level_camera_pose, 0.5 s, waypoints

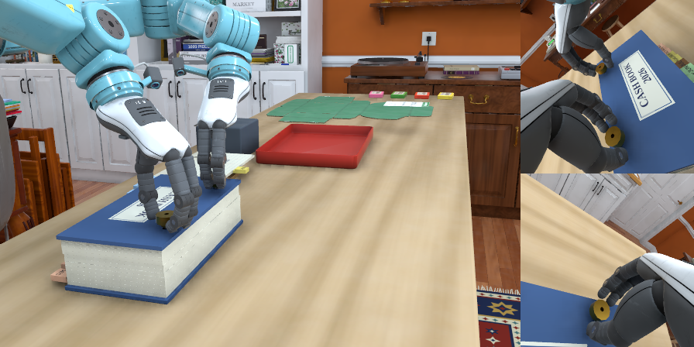R -116 219 611, -1 100 1, 71 1 -70, 33, tips 15 23 124, 24 71 125, 6 71 125. L -67 217 767, -1 100 0, 6 0 100, 32, tips 15 -24 124, 24 -71 125, 7 -71 126. Base. Camera 309, -1 27 96, 100 2 0
R471555403499600501571501430033t500500500i500500500m500500500 L483554442499600500506500600032t500500500i500500500m500500500 B500500500

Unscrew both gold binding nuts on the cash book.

R471555403499600500513500401028t501504500i500497500m500496500 L483554441500600500567500574026t500496500i500505500m500505500
